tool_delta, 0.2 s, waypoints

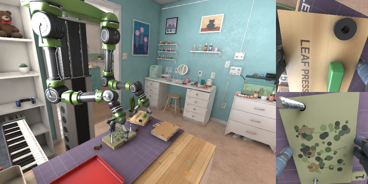R -92 476 667, 1 100 0, -75 1 66, 104, tips 0 -60 146, 12 61 147, -12 61 147. L 54 476 906, -2 100 -2, 91 1 -42, 104, tips 0 61 146, 12 -60 147, -12 -60 147. Base. Camera 1370, 1 30 96, 100 -4 0

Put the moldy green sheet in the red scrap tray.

R500500460500499500485t500522502i500482502m500481502 L500500499500500500485t500471501i500527501m500527501 B499501500
